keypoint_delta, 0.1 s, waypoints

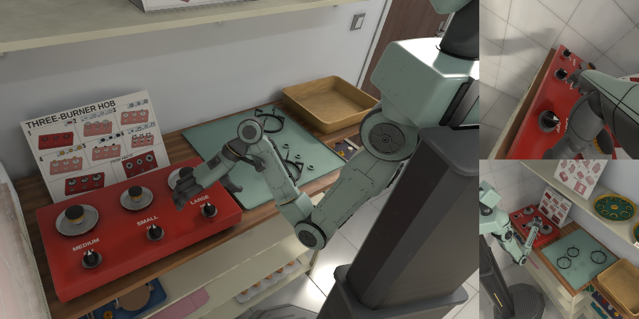R -23 781 700, 0 100 0, -91 0 -42, 115, tips 19 -44 126, 27 155 126, 5 154 128, -16 149 126. Base. Camera 909, 6 65 76, 100 -9 0

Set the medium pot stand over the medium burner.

R510490510t500508508i500491508m500489510r500495506 B500500501
